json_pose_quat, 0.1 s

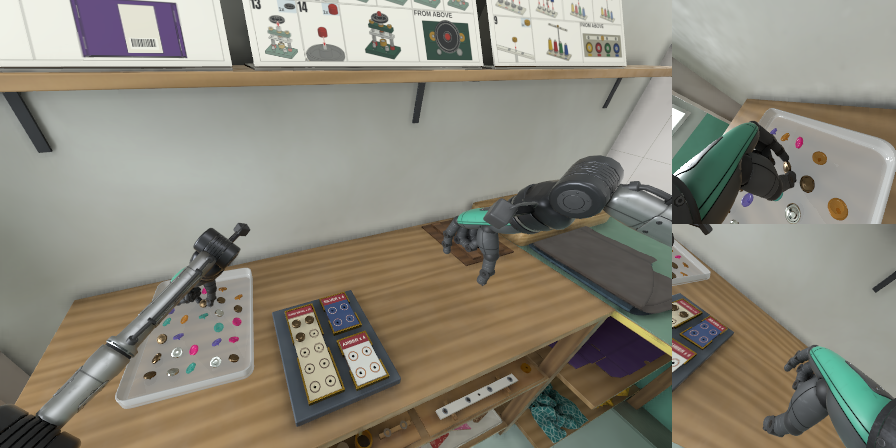R 491 -288 201, 0 -1 -100, 97 26 0, 49, tips 15 3 125, 15 91 125, 6 43 74, -10 40 66, -22 39 60. L 609 256 19, 0 0 -100, -38 -92 0, 7, tips 15 -31 124, 15 -62 125, 6 -43 72, -10 -41 64, -21 -39 58. Base. Head -6 26. Camera 145 -10 522, 83 -9 -54, -10 -99 1
{"right": {"position": [0.491, -0.288, 0.201], "rotation": [0.002, 0.608, 0.794, -0.003], "gripper": 0.049, "thumb": [0.015, 0.003, 0.125], "index": [0.015, 0.091, 0.125], "middle": [0.006, 0.043, 0.074], "ring": [-0.010, 0.040, 0.066], "little": [-0.022, 0.039, 0.060]}, "left": {"position": [0.609, 0.256, 0.019], "rotation": [0.001, 0.981, -0.195, 0.002], "gripper": 0.007, "thumb": [0.015, -0.031, 0.124], "index": [0.015, -0.062, 0.125], "middle": [0.006, -0.043, 0.072], "ring": [-0.010, -0.041, 0.064], "little": [-0.021, -0.039, 0.058]}, "base": [0.000, 0.000, 0.000], "head": [-0.105, 0.455]}

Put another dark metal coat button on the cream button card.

{"right": {"gripper": 0.050, "middle": [0.006, 0.043, 0.073], "ring": [-0.010, 0.040, 0.065], "little": [-0.021, 0.039, 0.060]}, "left": {"position": [0.609, 0.256, 0.022], "gripper": 0.004, "thumb": [0.015, -0.033, 0.124], "index": [0.015, -0.061, 0.125]}}
